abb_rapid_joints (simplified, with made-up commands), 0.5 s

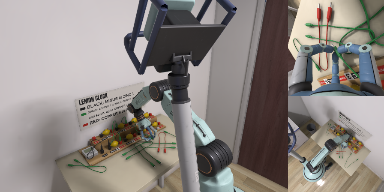R joints 6 40 79 -11 81 -18, 432 -104 30, -51 -15 -84, 81 24 -54, 10, tips 0 -16 133, 13 6 130, -9 3 130. Torso joints 195. Base. Camera -300 563 697, 72 -60 -34, -65 -76 -4
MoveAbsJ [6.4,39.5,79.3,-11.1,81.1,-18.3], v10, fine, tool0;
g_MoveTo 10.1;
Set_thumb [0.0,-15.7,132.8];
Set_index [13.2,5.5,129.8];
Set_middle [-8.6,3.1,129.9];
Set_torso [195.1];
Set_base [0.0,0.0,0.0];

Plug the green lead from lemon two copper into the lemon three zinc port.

MoveAbsJ [6.5,38.0,78.4,-10.8,83.1,-19.0], v40, fine, tool0;
g_MoveTo 0.0;
Set_thumb [0.0,-7.0,126.5];
Set_index [2.6,1.4,124.3];
Set_middle [1.8,-0.8,122.8];
Set_base [0.1,0.0,0.0];
